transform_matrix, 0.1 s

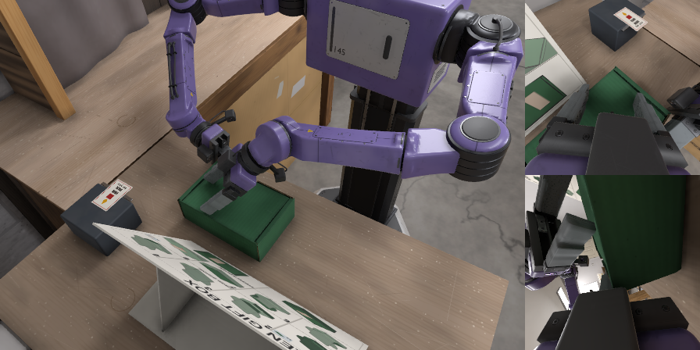R 485 -89 59, 5 96 -26, -1 -26 -97, 0. L 595 -86 88, 51 -54 -66, -75 -65 -5, 80. Camera 907 373 737, -48 -46 -75, -63 77 -6
right matrix: 0.999 -0.014 0.048 0.485 -0.050 -0.260 0.964 -0.089 -0.001 -0.966 -0.260 0.059; gripper: 0.000
left matrix: 0.407 -0.754 0.515 0.595 -0.526 -0.655 -0.543 -0.086 0.747 -0.050 -0.663 0.088; gripper: 0.080

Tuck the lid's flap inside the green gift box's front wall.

right matrix: 0.999 -0.016 0.052 0.488 -0.054 -0.258 0.965 -0.089 -0.002 -0.966 -0.259 0.058
left matrix: 0.407 -0.753 0.517 0.597 -0.536 -0.655 -0.532 -0.085 0.740 -0.061 -0.670 0.082
